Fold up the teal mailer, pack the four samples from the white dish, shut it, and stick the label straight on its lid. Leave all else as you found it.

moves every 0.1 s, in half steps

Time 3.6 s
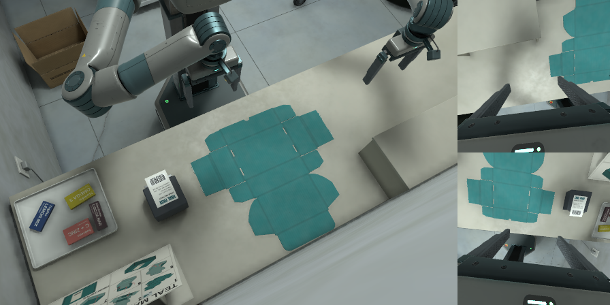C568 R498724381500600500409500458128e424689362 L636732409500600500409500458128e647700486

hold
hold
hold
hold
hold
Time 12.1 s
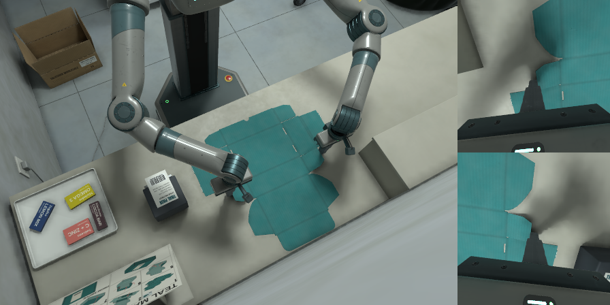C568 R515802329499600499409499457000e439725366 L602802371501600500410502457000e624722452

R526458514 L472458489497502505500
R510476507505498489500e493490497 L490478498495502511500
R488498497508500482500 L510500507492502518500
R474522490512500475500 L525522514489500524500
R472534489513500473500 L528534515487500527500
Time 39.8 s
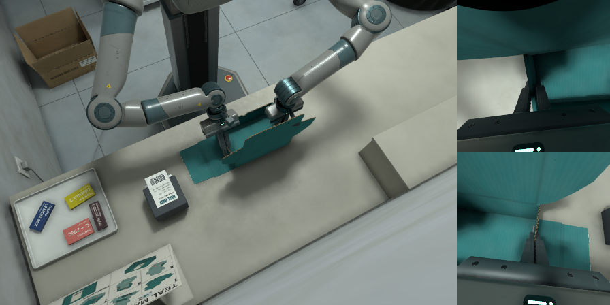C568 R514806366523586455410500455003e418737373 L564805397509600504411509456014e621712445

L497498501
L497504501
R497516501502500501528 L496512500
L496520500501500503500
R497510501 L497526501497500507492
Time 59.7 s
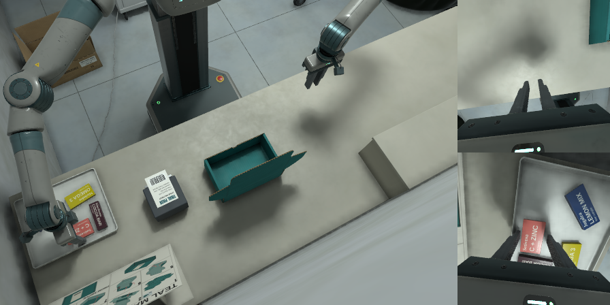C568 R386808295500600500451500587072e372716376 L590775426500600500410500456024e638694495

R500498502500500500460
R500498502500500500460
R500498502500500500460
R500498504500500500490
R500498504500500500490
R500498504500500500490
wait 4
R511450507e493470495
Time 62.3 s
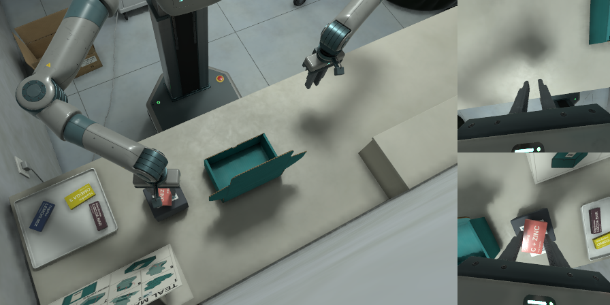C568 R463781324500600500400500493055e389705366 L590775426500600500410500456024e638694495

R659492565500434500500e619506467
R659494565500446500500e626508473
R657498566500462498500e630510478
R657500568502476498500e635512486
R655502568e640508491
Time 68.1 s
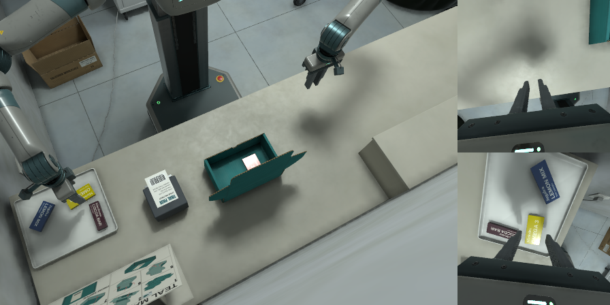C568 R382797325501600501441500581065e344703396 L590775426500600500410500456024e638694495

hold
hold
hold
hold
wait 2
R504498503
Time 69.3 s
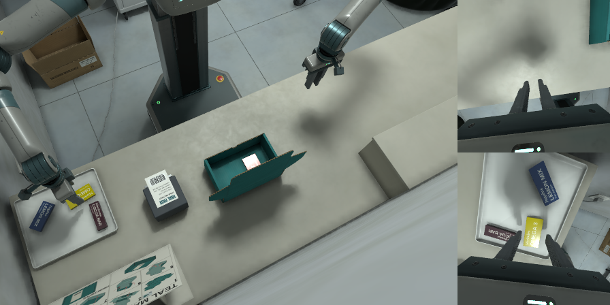C568 R382798325500600500441500581065e344703397 L590775426500600500410500456024e638694495

R500518504
R500540504500498500500
R500552504e514514486
R500550502e516512484
R502532502
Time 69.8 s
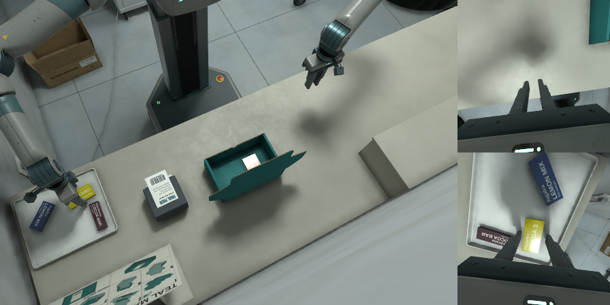C568 R382806325500600500441500580065e346705395 L590775426500600500410500456024e638694495

hold
hold
hold
R500496502500500500460
R500496502500500500460
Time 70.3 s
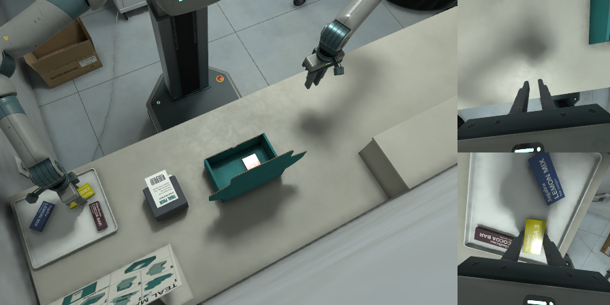C568 R382808325500600500440500580049e346706394 L590775426500600500410500456024e638694495

R500498502500500500460
R500498502500500500490
R500498502500500500490
R500498502500500500490
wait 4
R510450503
R527404505500498500500
R555372505498494500500
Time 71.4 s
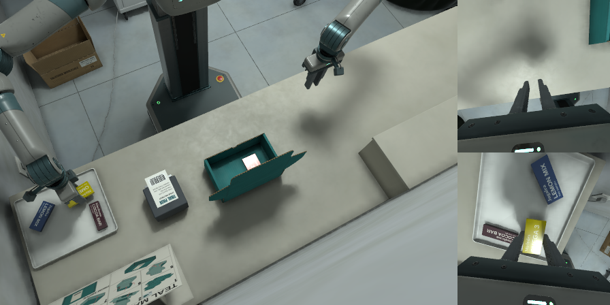C568 R385799325500600500440500580049e345704395 L590775426500600500410500456024e638694495

R584376512500488500500
R617406514500472502500
R643438513502454502500
R661468515502440502500e569510433
R671482514502432500500e580512428
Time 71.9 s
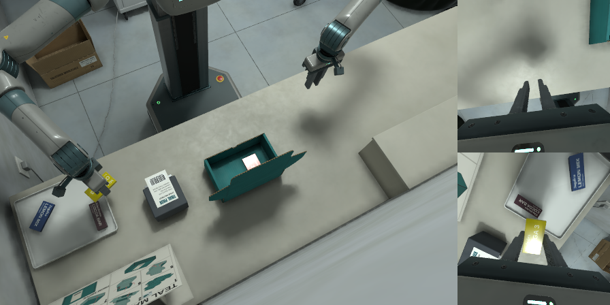C568 R415783327499600500418499557049e354702386 L590776426500600500410500456024e638694495

R673488517500428498500e592512424
R673490517500426498500e600514425
R673490517500426498500e610514426
R673492517500426500500e622512427
R673492517500426500500
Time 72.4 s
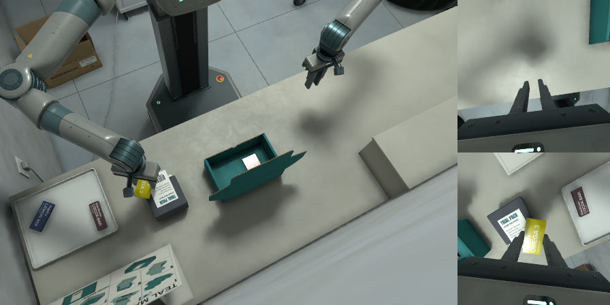C568 R448782330500600500401500511049e371704374 L590775426500600500410500456024e638694495

R675492517500428500500
R673490517500430498500
R672492522500434498500
R669494528500444498500e647508462
R668498536498456498500e651508470
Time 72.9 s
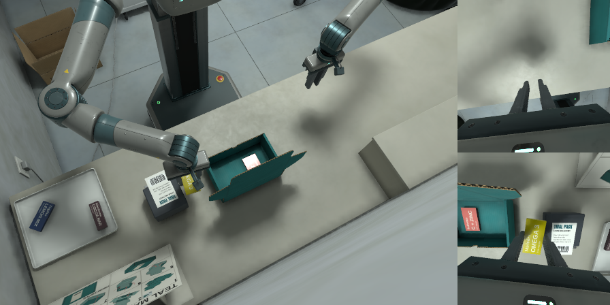C568 R488781335500600501408500461049e407707361 L590775426500600500410500456024e638693495

R665502545498472498500e650504478
R659508551
R639526550
R614550543
R572590530
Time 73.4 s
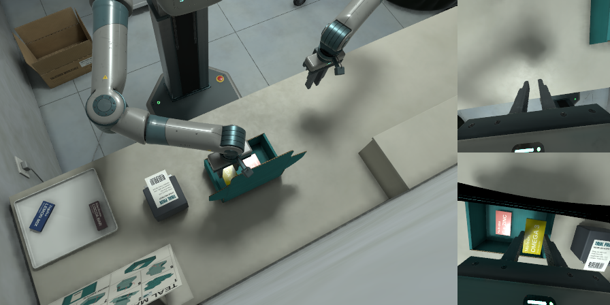C568 R514786343500600500410500456049e429710360 L590776426500600500410500456024e638694495

R538616518
R511622509
R500604504e522556515
R498566500e515532510
hold
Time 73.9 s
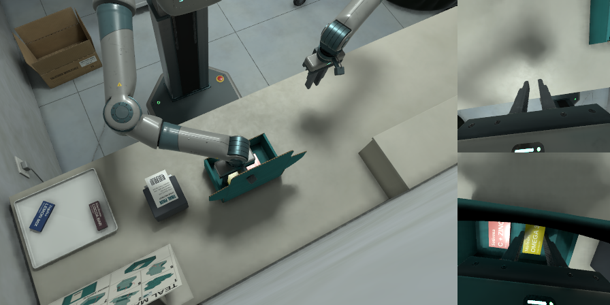C568 R518807345500600500410500456049e436722363 L590775426500600500410500456024e638693495

hold
hold
R496498502500498500500
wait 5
R496498500
hold
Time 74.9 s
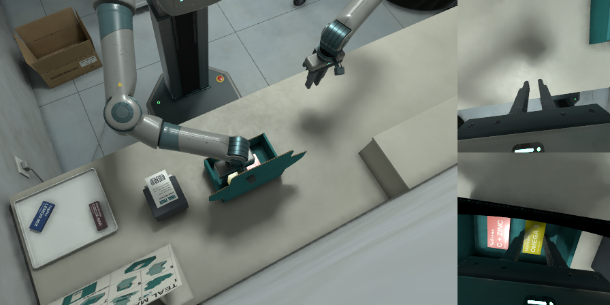C568 R517808345500600500411500455049e436722363 L590776426500600500410500456024e638693495

hold
R496498500500500500510
hold
hold
hold
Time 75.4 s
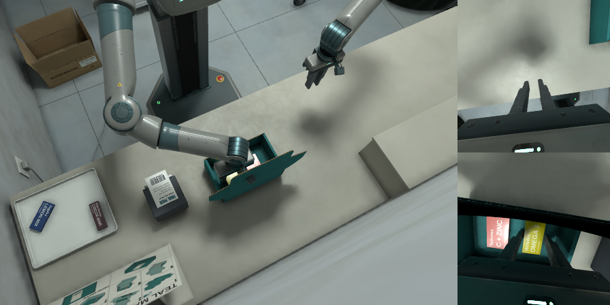C568 R517808345500600500411500455059e436722363 L590776426500600500410500456024e638693495

R498468502
R498416502
R490374497
R471364491
R441386481e450436484
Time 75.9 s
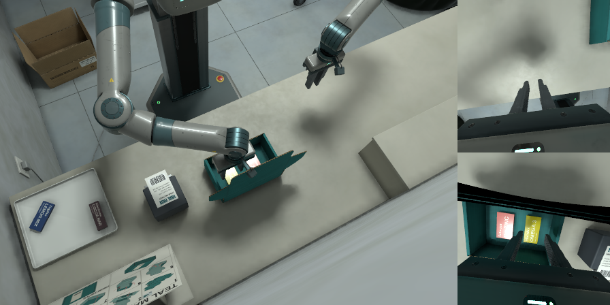C568 R514787343500600499411500455059e430712360 L590776426500600500410500456024e638693495

R406420469
R374452459502502502503
R351476454502506502500
R341488453502510500500
R335496455500516500500e364490523
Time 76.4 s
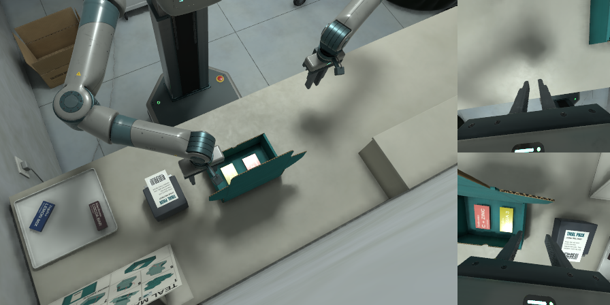C568 R488781335500600500409500458062e410707361 L590776426500600500410500456024e638694495

R332502462500522500500e370490528
R333504466500526502500e373488535
R331506468500528502500e380492541
R331506468500530500500e385494546
R331506468500530500500e393496549
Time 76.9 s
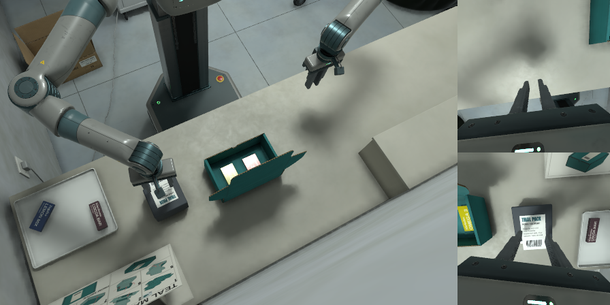C568 R453782327500600500403500477062e382705369 L590776426500600500410500456024e638694495

R333506470500530500500e400494552
R333506470500530502500e411490551
R333506468500530502500e418488552
R333506468500530500500
R333506468500530500500
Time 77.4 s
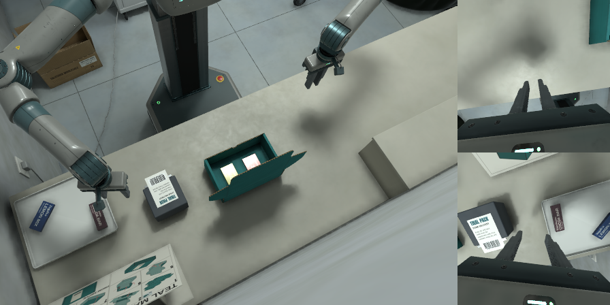C568 R414784319501600501400501501062e358703383 L590776426500600500410500456024e638694495

R331506470500530500500
R333506470498530502500
R333506470498532502500
R333506470498532502500
R335510470498528502500e480494519
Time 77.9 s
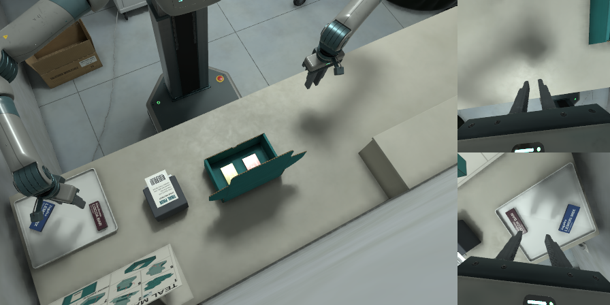C568 R382786313500600500402500521062e350702390 L590775426500600500410500456024e638694495

R341520469498524500500
R352540472498520500500
R366566474
R397566480
R438546489
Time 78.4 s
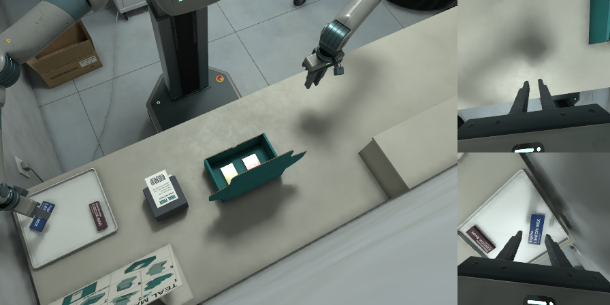C568 R354796307501600500405501532062e351705390 L590775426500600500410500456024e638694495

hold
R496502500
hold
R502496502500500502500
R502498502
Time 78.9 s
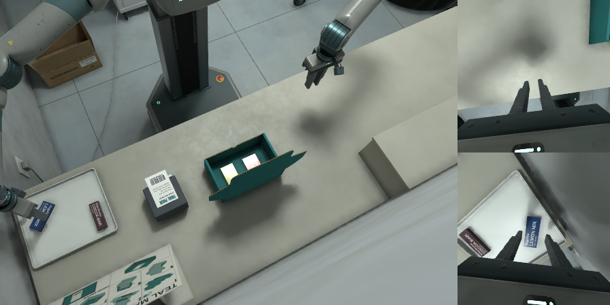C568 R352797307500600500405500531062e351706389 L590775426500600500410500456024e638694495

hold
hold
hold
R502496504
R505496505
hold
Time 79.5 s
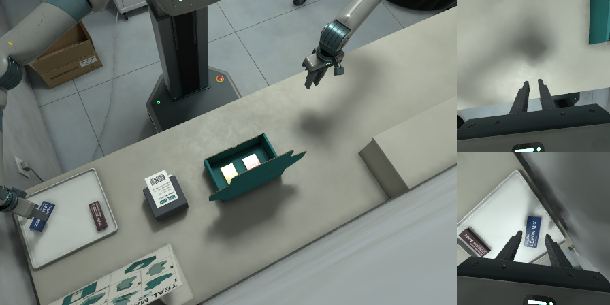C568 R353798307500600500405500531062e352706389 L590775426500600500410500456024e638693495

hold
hold
R502518504500502500500
R502540504
R502554504
R500550502498502500500
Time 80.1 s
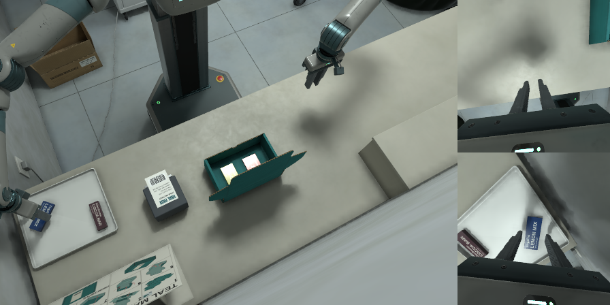C568 R353804307500600500405500532062e354710388 L590775426500600500410500456024e638694495

R502532502
hold
hold
hold
R500498502
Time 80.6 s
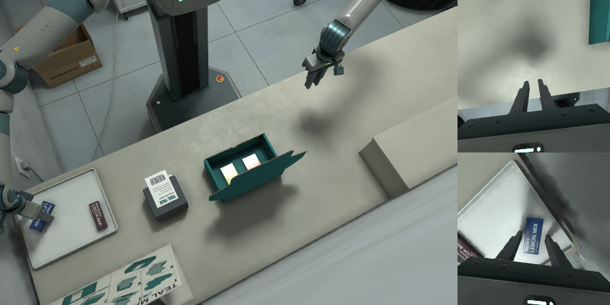C568 R353807307500600500406500533062e354711388 L590775426500600500410500456024e638693495

R500498502500500500460
R500498502500500500460
R500496504500500500460
R500496504500500500490
R500496504500500500490
R502496504500500500490
hold
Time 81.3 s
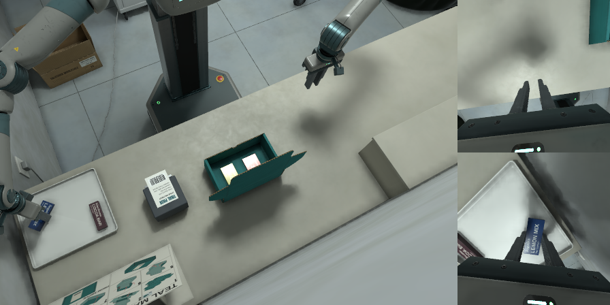C568 R353808307500600500406500533041e354711388 L590775426500600500410500456024e638693495

hold
R500496502
hold
hold
hold
R517456506
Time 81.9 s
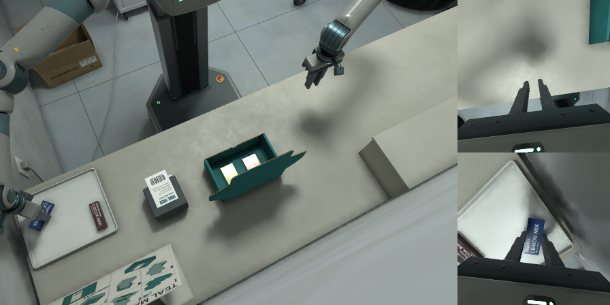C568 R353807307500600500406500533041e354711388 L590775426500600500410500456024e638693495

R535414510
R570390516500498500500e472448518
R604398524500494500500e481456510
R635426530502486500500e496470500
R655452534502478500500
